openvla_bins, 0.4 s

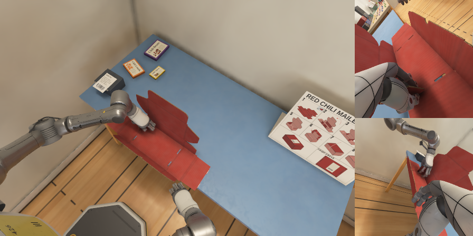R 5 351 871, -6 39 92, -42 -84 33, 74, tips 11 6 134, 25 96 135, 7 96 135, -11 97 131. L -191 38 1098, -11 20 97, -84 -54 2, 14, tips 19 -52 130, 27 -67 136, 5 -97 134, -11 -102 131. Base. Camera 1828, 3 -45 -89

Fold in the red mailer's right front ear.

128 128 128 128 128 128 110 141 197 112 130 168 110 127 173 118 125 155 122 128 128 128 128 128 128 1 128 128 128 128 128 128 128 128 128 128 128 128 128 128 128
